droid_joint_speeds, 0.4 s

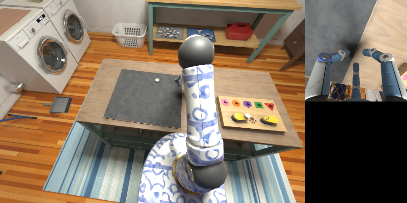R joints -21 46 -26 94 27 47 84, 566 18 90, 0 0 -100, -20 -98 0, 39, tips 0 -27 147, 24 14 146, -24 14 146. Torso joints 544. Base. Camera 8 159 778, 52 6 -85, 12 -99 0

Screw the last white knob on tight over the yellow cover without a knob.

[-0.18, 0.33, 0.15, -0.60, -0.11, 0.20, 0.00, 0.73, 0.000, 0.000, 0.000, 0.000, 0.000, 0.000, 0.000, 0.000, 0.000, 0.000, 0.000, 0.000, 0.000]
